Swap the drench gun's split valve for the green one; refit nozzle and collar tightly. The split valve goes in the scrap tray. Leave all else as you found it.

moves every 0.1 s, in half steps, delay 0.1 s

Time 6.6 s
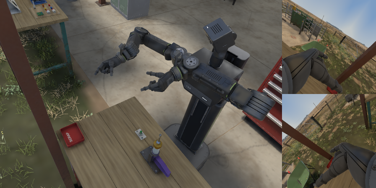C548 R472698446485532407410535526060t513489603i513589604m505536563r492534556l482533550e510699551 L517659413410534525524493597060t513511603i513411604m505464563r491466556l482467550e622647378

R709572247542402515500e415488293
R723564279546404527500e441456291 Le500504500
R722562321549410539500e467434300
R706564361549418547500e492416314
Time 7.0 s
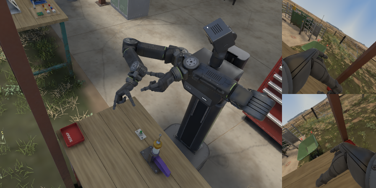C548 R504710409526554420404525486060t513489603i513589604m505536563r492534556l482533550e499695520 L518659412410534525525493597060t513511603i513411604m505464563r491466556l482467550e622647379

R679564400547428551500e510410338
R645562432543438551500e524410362
R611554457539450548500e533418386
R578546473531462540500e533432414
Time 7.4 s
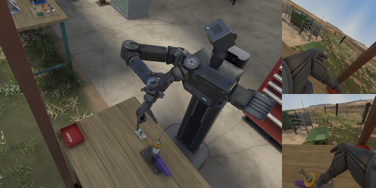C548 R529720396532578446410507456060t513489603i513589604m505536563r492534556l482533550e500682497 L518659412409534525525493597060t513511603i513411604m505464563r491466556l482467550e622647379

R552534485522474530500e527448440
R530520494514484520500e520470462
hold
R506504500
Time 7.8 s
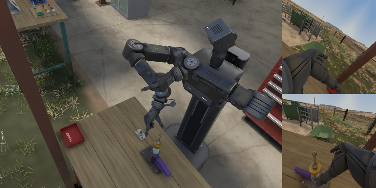C548 R535725394527586458415501447060t513489603i513589604m505536563r492534556l482533550e503676490 L518659412409534525525493597060t513511603i513411604m505464563r491466556l482467550e622647379

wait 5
R502498502
R504496502
hold
hold
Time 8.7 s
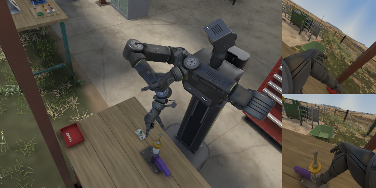C548 R535725394526587459416500446060t513489603i513589604m505536563r492534556l482533550e504676489 L518659412410534525525493597060t513511603i513411604m505464563r491466556l482467550e622647379

hold
L512516490496506496500t500498500i500501500
L522538476494510492500t500493501i500506501
R502500502 L535566456488518486500t500488501i500512501
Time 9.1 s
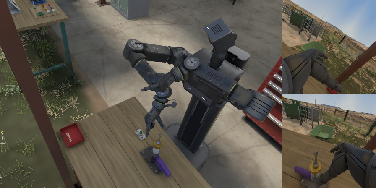C548 R536725394526587459416500446060t513489603i513589604m505536563r492534556l482533550e504675489 L518660412410535526526494596058t513509604i513412604m505464563r491466556l482467550e622647378

L547586441484524480500t500485501i500515501
L555600431482528478500t500487500i500513500
L557606427482530476500t500494500i500506500m500500499r500500499
L557610427480532476500t501481498i501519498m500500498r500500498l501500498e583562449
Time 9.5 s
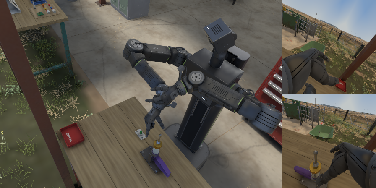C548 R536725394527587459416500446060t513489603i513589604m505536563r492534556l482533550e504676489 L526675402419547534538499592033t513493604i513430605m505464563r491466556l482467550e633657368

L557610429480532476500t500496500i500503500m500500499r500501500l501500500
L557610429480532476500t501484498i501515498m500500499r500500499l501500499
L557610429480530474500t499507501i499492501m500500501r500500501l500500501
L557610429480530474500
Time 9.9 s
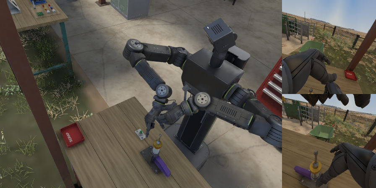C548 R536725394526587459416500446060t513489603i513589604m505536563r492534556l482533550e504675489 L533690392430559540552503585015t513481604i514441604m505464561r492466555l482467550e643664362

L557610429480530474500
L555610429480532476500t500504500e558540491
L555610429480532476500
L555608429480530476500
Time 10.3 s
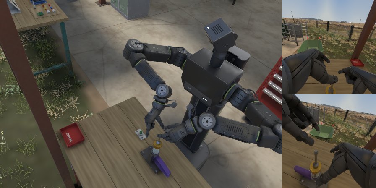C548 R536725394526587459416500446060t513489603i513589604m505536563r492534556l482533550e504675489 L542708380445572544565504576030t512490605i512431606m505464562r492466556l482467550e653672359

L555608431480530476500
L555610429480530476500
L553608431480530476500
L547596439482528478500e516540494
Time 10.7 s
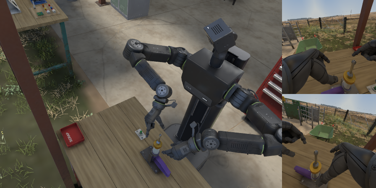C548 R536725394526587459416500446060t513489603i513589604m505536563r492534556l482533550e504675489 L552727368464583543578502562030t513490605i512431606m505464562r492466556l482467550e660679358

L539578451484522482500e508536494
L528550470488516488500
hold
hold
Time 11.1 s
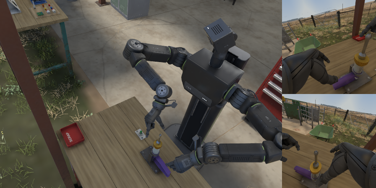C548 R536725394526587459416500446060t513489603i513589604m505536563r492534556l482533550e504675489 L557737361474588540584500554030t513490605i512431606m505464562r492466556l482467550e662683358

hold
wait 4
L500498506
hold
hold
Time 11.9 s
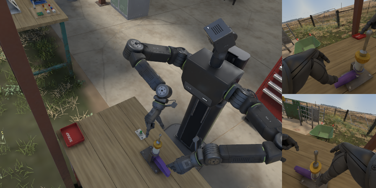C548 R536725394526587459416500446060t513489603i513589604m505536563r492534556l482533550e504675489 L557738361475588540584500554030t513490605i512431606m505464562r492466556l482467550e662684358

hold
hold
R508518492t500505501i500495501
R514538482t500511501i500490501
R520560470t500512501i500487501
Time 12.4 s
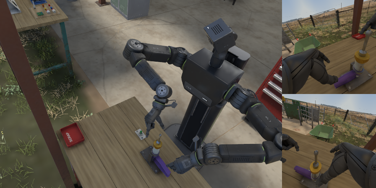C548 R536725394526587459416500446059t513491604i513587604m505536563r492534556l482533550e504676488 L557738361475588540584500553030t513490605i512431606m505464562r492466556l482467550e662684358

R522568466i500494500 L500498502
R522564470t500505500i500495500
R520554476t500505500i500494500m500500499
R514538486t501516500i501483500m500500498r500500498l501500498
